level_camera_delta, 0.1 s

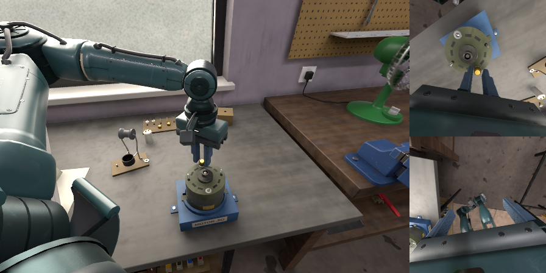R 395 240 37, 0 100 0, 57 0 -82, 110. L -7 335 337, 0 100 0, -87 0 49, 21. Base. Camera 473, 0 61 79, 100 0 0

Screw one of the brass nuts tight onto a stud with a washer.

R500500500 L500500499500440500500 B500500500
